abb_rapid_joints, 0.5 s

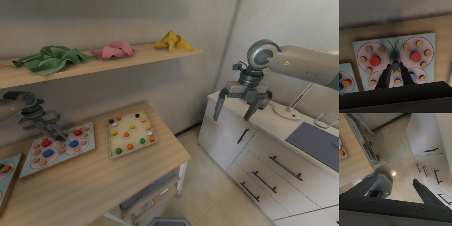R joints 106 53 -88 117 -75 98 -115, 515 -270 240, 0 0 -100, 0 -100 0, 128. L joints 61 76 -60 85 -97 91 -139, 534 638 58, 0 0 -100, 55 -83 0, 30. Torso joints 631. Base. Camera 139 2 585, 76 1 -65, 1 -100 0
T_ROB_R: MoveAbsJ [105.7,52.6,-88.3,116.9,-75.0,98.2,-114.5], vmax, fine, tool0;
T_ROB_R: g_MoveTo 128.0;
T_ROB_L: MoveAbsJ [61.3,76.0,-60.4,85.3,-97.0,91.0,-139.0], vmax, fine, tool0;
T_ROB_L: g_MoveTo 30.5;
Set_torso [630.6];
Set_base [0.0,0.0,0.0];

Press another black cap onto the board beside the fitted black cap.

T_ROB_L: MoveAbsJ [60.0,75.9,-60.8,85.4,-97.2,89.3,-138.7], vmax, fine, tool0;
T_ROB_L: g_MoveTo 0.0;
Set_base [0.0,-0.1,0.0];
